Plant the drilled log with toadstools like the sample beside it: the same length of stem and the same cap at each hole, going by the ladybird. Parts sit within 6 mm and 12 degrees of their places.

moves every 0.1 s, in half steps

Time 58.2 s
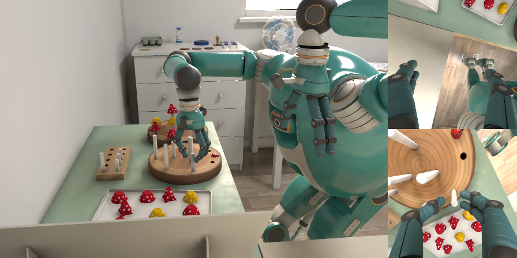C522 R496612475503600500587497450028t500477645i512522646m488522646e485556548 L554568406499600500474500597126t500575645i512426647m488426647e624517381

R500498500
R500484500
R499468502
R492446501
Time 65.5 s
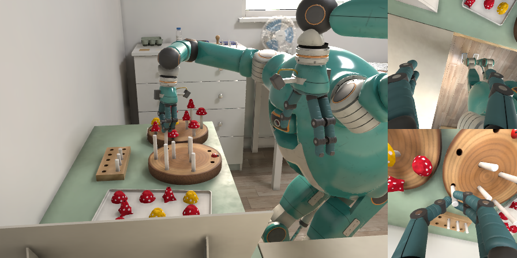C522 R474606516492599493550498413002t500491645i512509646m488510646e494551591 L554568406499600500474500597126t500575645i512426647m488426647e624517381

R503508502
R500512500
R500512500
R500510500
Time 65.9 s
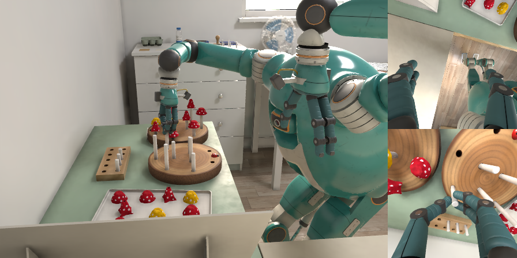C522 R474608516493599493550498413002t500491645i512509646m488510646e494552592 L554568406499600500474500597126t500575645i512426647m488426647e624517381

R500510500
R500512500
R500512500
R500510500
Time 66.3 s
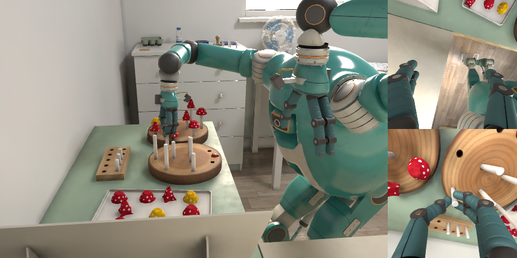C522 R475610516493599493550498413001t500491645i512509646m488510646e494553592 L554568406499600500474500597126t500575645i512426647m488426647e624517381

R500510500
R500510500
R500512500
hold
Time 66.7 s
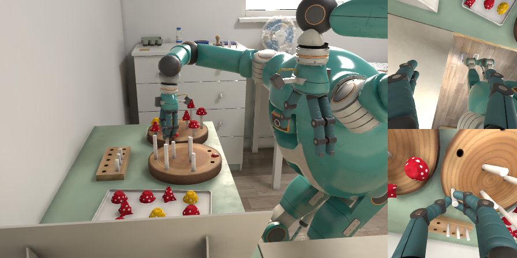C522 R474612516492599493550498413001t500491645i512509646m488510646e494554592 L554568406499600500474500597126t500575645i512426647m488426647e624517381

R500504500
R500500500
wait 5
Rt500502499i500499499
Rt500496500i500504500m500503500
Rt500489500i500510500m500509500
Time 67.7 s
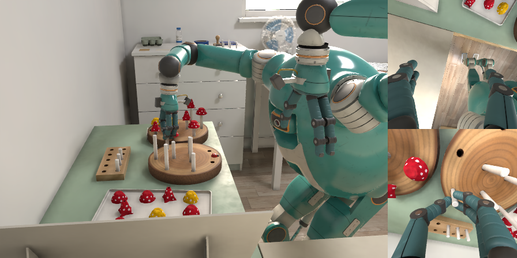C522 R475612516493599493550498413003t500490645i512510646m488510646e494554592 L554568406499600500474500597126t500575645i512426647m488426647e624517381

Rt500487501i500512501m500512501
hold
Rt500495500m500505500
hold
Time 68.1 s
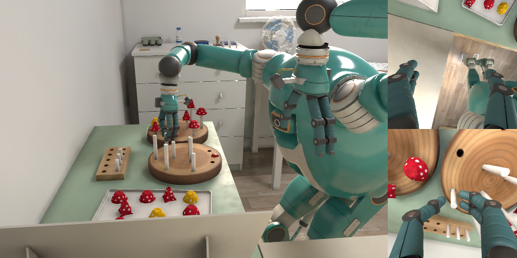C522 R475612516493599493550498413026t500478646i512521647m488521647e494554592 L554568406499600500474500597126t500575645i512426647m488426647e624517381

Rt500499500
R500494500
R500480500
R498462499
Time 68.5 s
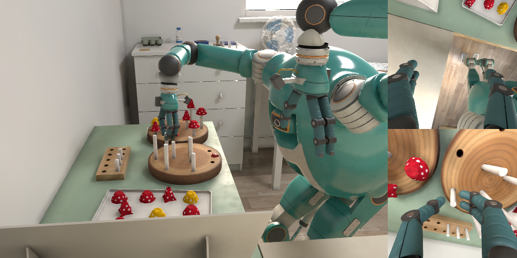C522 R475611516493599493550498413027t500477646i512521647m488522646e494553592 L554568406499600500474500597126t500575645i512426647m488426647e624517381

R492442494
R476434478501496498500
R450444453502490497500
R426464431503486495500
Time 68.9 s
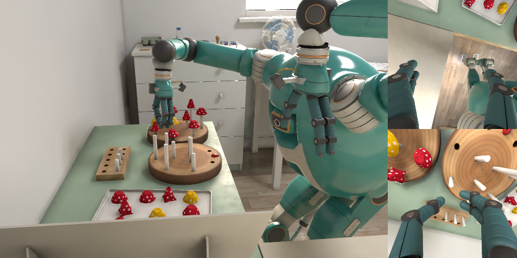C522 R469598511494600493553498415027t500477646i512521647m488522646e491550585 L554568407499600500474500597126t500575645i512426647m488426647e624517381

R413490419506482495500
R411512418506480495500e471506377
R413528419505480496500e481510374
R418542425505482496500e492514375
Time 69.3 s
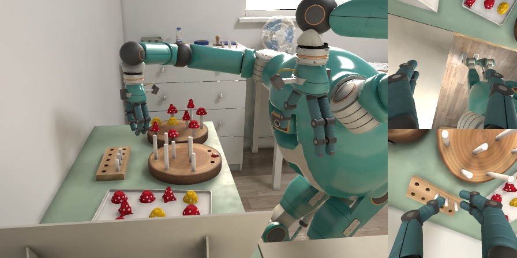C522 R450599494499600497564498423027t500477646i512521647m488522646e485551560 L554568406499600500474500597126t500575645i512426647m488426647e624517381

R429554433506484499500e500524378
R440558446504488501500e510528395
R461548465502494501500
R477530481
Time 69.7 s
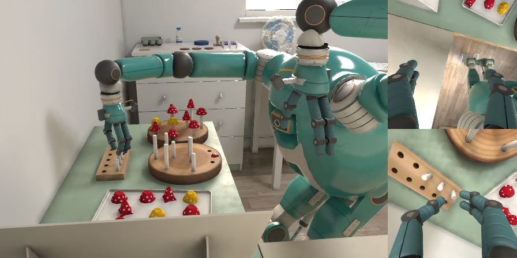C522 R437609483501600500570499429027t500477646i512521647m488522646e487556537 L554568406499600500474500597126t500575645i512426647m488426647e624517381

R490516493
hold
hold
R500512500500498500500t500502500i500497500m500499500
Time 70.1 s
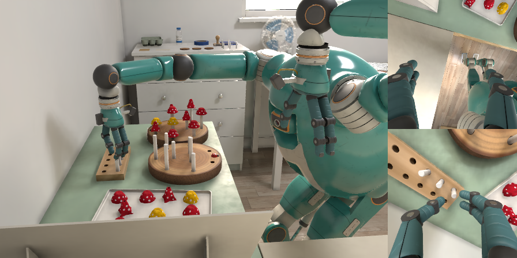C522 R436611482500600500570500429027t500477646i512521647m488522646e487557535 L554568406499600500474500597126t500575645i512426647m488426647e624517381

R501524498t500505500i500494500m500495500
R501530498t500505500
R500528500t500505500i500494500m500495500
R500520500t500505500i500494500m500495500
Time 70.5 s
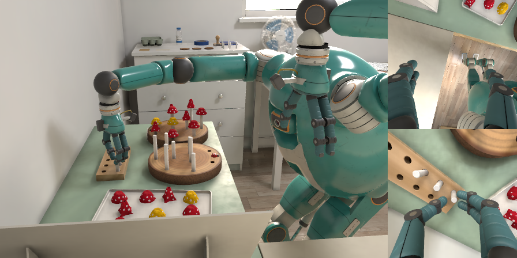C522 R436617482500600500571500429017t500482646i512515647m488517646e487560536 L554568406499600500474500597126t500575645i512426647m488426647e624517381

R501512498t500505500i500494500m500495500
R501506498t500505500i500494499m500495500
Rt500505500i500494499m500495500
Rt500505500i500494500m500495500
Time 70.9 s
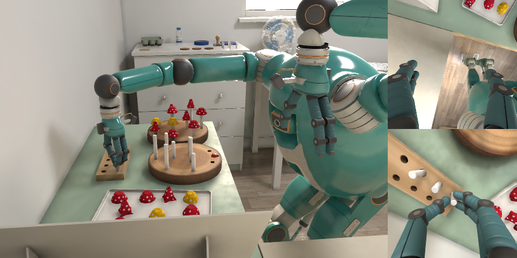C522 R436619482500600500571500429005t500488646i512509647m488511647e487561536 L554568406499600500474500597126t500575645i512426647m488426647e624517381

Rt500505500m500495500
Rt500502499i500499499m500499499
Rt500503498i500499498m500498498
hold
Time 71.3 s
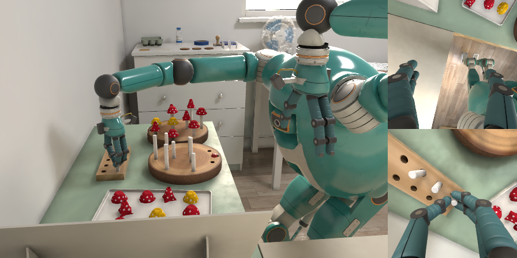C522 R436619482500600500571500429001t500490646i512506646m488511647e487561536 L554568406499600500474500597126t500575645i512426647m488426647e624517381

Rt500505499i500497500m500495499
R500498500
R500482500
R502462501
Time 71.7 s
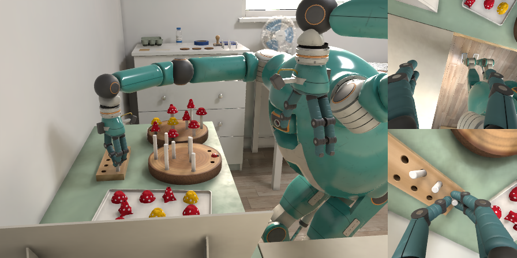C522 R436617482500600500571500429000t500491646i512505647m488510647e487560535 L554568406499600500474500597126t500575645i512426647m488426647e624517381

R513434502
R534412504
R566406507500500503500e494448557
R597416512e496452573
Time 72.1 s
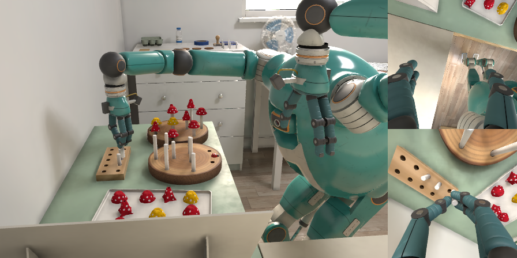C522 R441603482500600500571500429000t500491646i512505647m488510647e486552542 L554568406499600500474500597126t500575645i512426647m488426647e624517381

R616432515e498464569
R625444514e500474556
R630456513e504476547
R633468512e505478535
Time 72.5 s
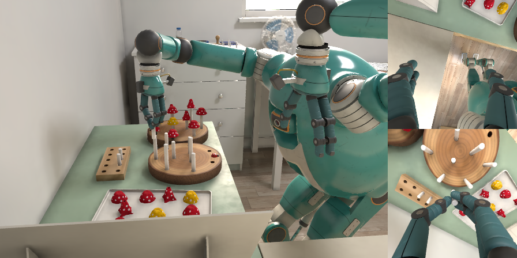C522 R470588485499600500571501429000t500491646i512505647m488510647e486545555 L554568406499600500474500597126t500575645i512426647m488426647e624517381

R636486515e504486529
R635506514501500498500e501496516
R628534512e499506502
R616562508500500497500e495520497
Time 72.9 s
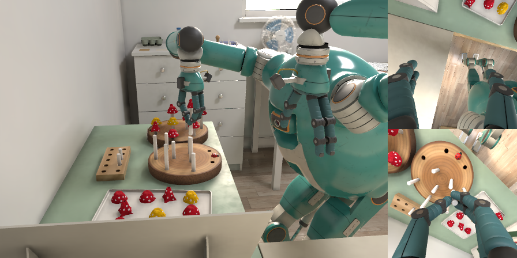C522 R498589488499600500571501429000t500491646i512505647m488510647e487543559 L554567406499600500474500597126t500575645i512426647m488426647e624517381

R586588506
R554600503
R529584501
R512556501498500499500
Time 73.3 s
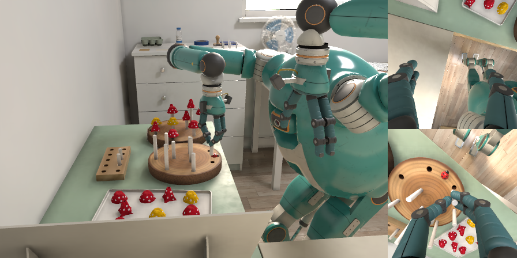C522 R512608489500600500571500429000t500491646i512505647m488510647e485552557 L554568406499600500474500597126t500575645i512426647m488426647e624517381

R503526500
hold
hold
hold
R500502500
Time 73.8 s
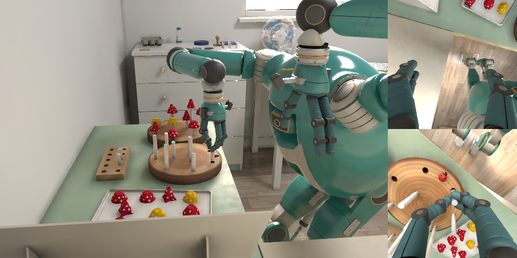C522 R512611489500600500571500429000t500491646i512505647m488510647e485554557 L554568406499600500474500597126t500575645i512426647m488426647e624517381

R499504502
R499506502498500499500
R500508500
R500510500
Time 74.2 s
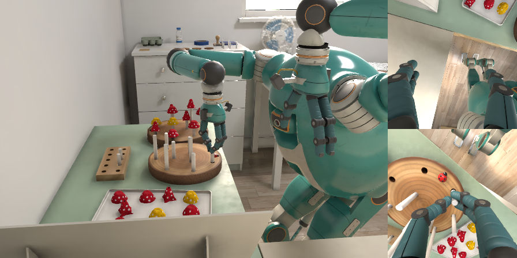C522 R512612489501600499571499429000t500491646i512505647m488510647e485555558 L554568406499600500474500597126t500575645i512426647m488426647e624517381

R500512500
R500512500
R500512500
R500512500
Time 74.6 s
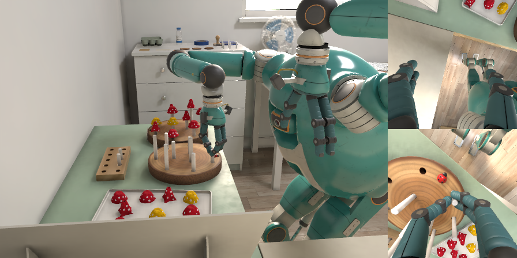C522 R512615489501600499571499429000t500491646i512505647m488510647e485557558 L554568406499600500474500597126t500575645i512426647m488426647e624517381

R500510500
R500510500
R500512500
R500512500
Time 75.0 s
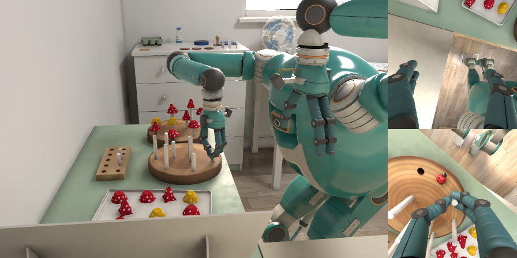C522 R512617489501600499571499429000t500491646i512505647m488510647e485558558 L554568406499600500474500597126t500575645i512426647m488426647e624517381

R500512500
R500500500
Rt500504498i500501500m500495498
Ri500499499m500496499
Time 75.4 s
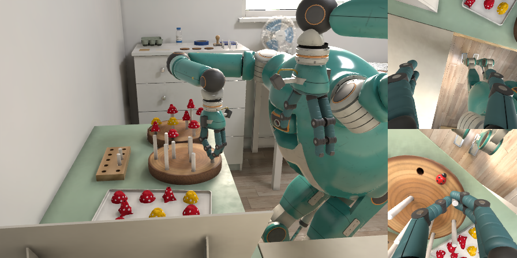C522 R512618489501600499571499430000t500492646i512504646m488510647e485559558 L554568406499600500474500597126t500575645i512426647m488426647e624517381

hold
hold
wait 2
Rt500501499i500501500m500498499
Rt500494499i500509500m500504499
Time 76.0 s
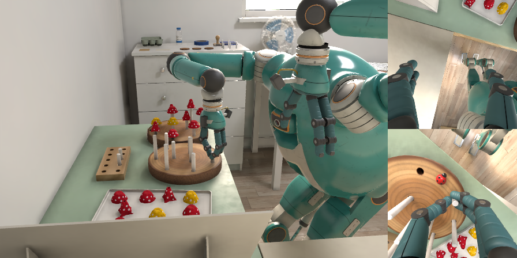C522 R512618489501600499571499429000t500491646i512504646m488510647e485559558 L554568406499600500474500597126t500575645i512426647m488426647e624517381

Rt500488500i500516501m500510500
Rt500487500i500516501m500511500
Ri500512501m500509500
Ri500506500
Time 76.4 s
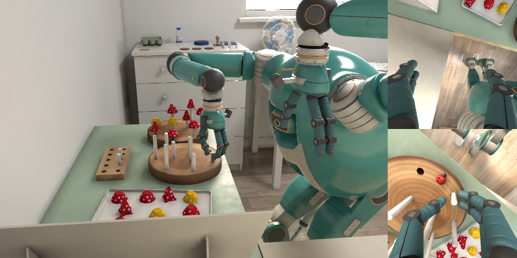C522 R512618489501600499571499429024t500479645i512520647m488520647e485559558 L554568406499600500474500597126t500575645i512426647m488426647e624517381

hold
hold
R500490500
R500476500
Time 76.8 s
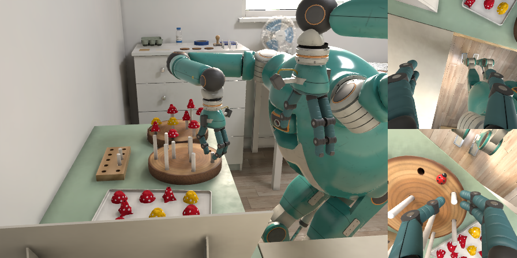C522 R512616489501600499571499429028t500477645i512522647m488522647e485558558 L554568406499600500474500597126t500575645i512426647m488426647e624517381

R496452499
R487424501
R462414502
R427418503
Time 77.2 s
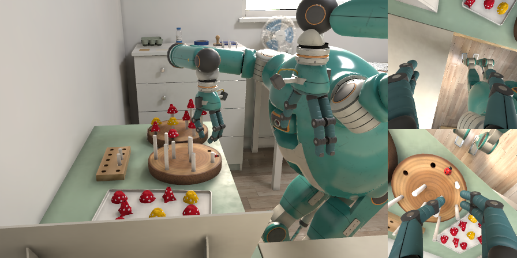C522 R506601489500600499571499429028t500477645i512522647m488522647e485551560 L554568406499600500474500597126t500575645i512426647m488426647e624517381

R400440503
R386462503502500501500
R378484503e501496506
R376498503502500501500e500500497
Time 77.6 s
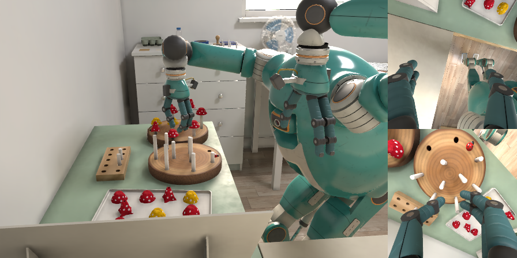C522 R481594490500600499571499429028t500477645i512522647m488522647e486548563 L554568406499600500474500597126t500575645i512426647m488426647e624517381

R376512503e498508489
R377524502e496512478
R380534501502500501500
R384546502
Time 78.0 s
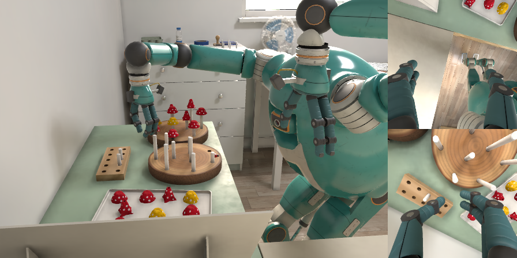C522 R455599491501600500571499429028t500477645i512522647m488522647e485550558 L554568406499600500474500597126t500575645i512426647m488426647e624517381

R394554501
R407560501
R430552500
R455540498
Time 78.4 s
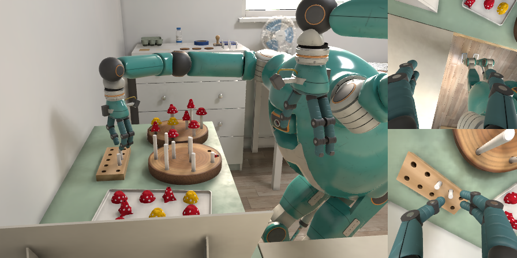C522 R437609492500600500571500429028t500477645i512522647m488522647e485556548 L554568406499600500474500597126t500575645i512426647m488426647e624517381

R477524498
R493510500500500500500
hold
hold
R501502498t500501500i500499500m500499500
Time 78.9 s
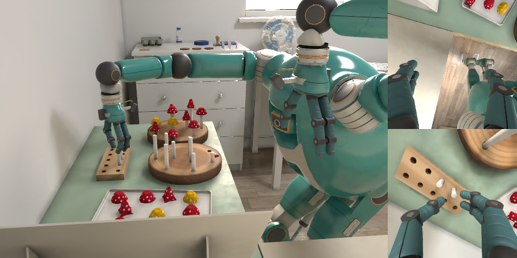C522 R435611492500600500571500429028t500477645i512522647m488522647e485558546 L554568406499600500474500597126t500575645i512426647m488426647e624517381

R501512498499500502500t500505500i500495500m500495500
R504524498
R503530500t500505500i500495500m500495500
R500528500t500505500i500495500m500495500
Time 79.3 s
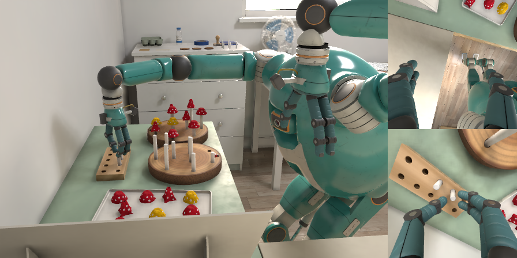C522 R436615491499600500571500429019t500482645i512518647m488518647e485560547 L554568406499600500474500597126t500575645i512426647m488426647e624517381

R500522500t500505500i500495500m500495500
R500514500t500505500i500495500m500495500
Rt500505500i500495500m500494500
Rt500505500i500495500m500494500
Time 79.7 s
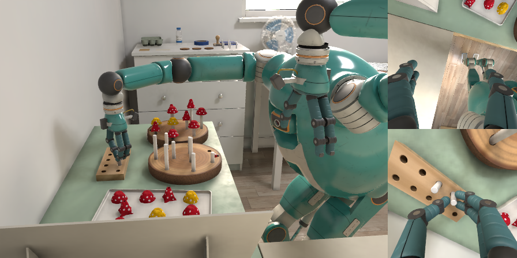C522 R436619491499600500571500429007t500488645i512512647m488512647e485562547 L554568406499600500474500597126t500575645i512426647m488426647e624517381

Rt500505500i500495500m500494500
Rt500499500i500494500m500499500
Rt500501499i500498499m500498499
Rt500504498i500497498m500496498
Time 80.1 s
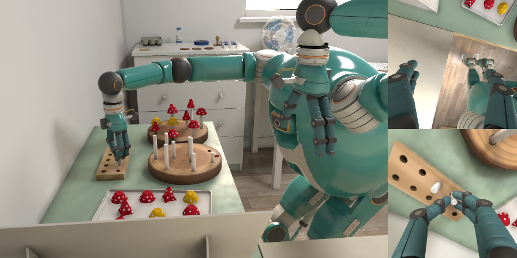C522 R436619491499600500571500429003t500489646i512508647m488509647e485562547 L554568406499600500474500597126t500575645i512426647m488426647e624517381

hold
hold
R500484500
R500462500e502474501
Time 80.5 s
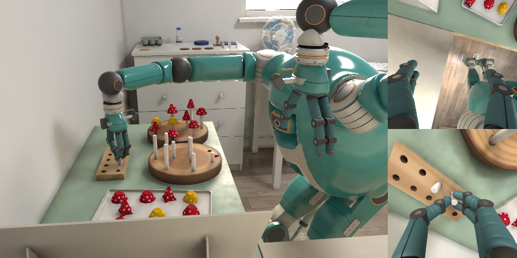C522 R436619491499600500571500429001t500490645i512509647m488508647e485561547 L554568406499600500474500597126t500575645i512426647m488426647e624517381

R509430501e501456506
R524404507
R554398513
R581408520
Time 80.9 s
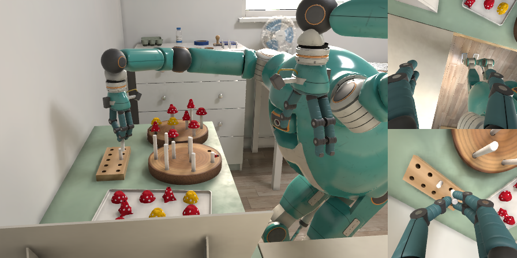C522 R442600493499600500571500429000t500491645i512509646m488507646e485552552 L554568406499600500474500597126t500575645i512426647m488426647e624517381

R601426527
R616444530500500500500e508470572
R624466533e512478570
R628484533e514482564
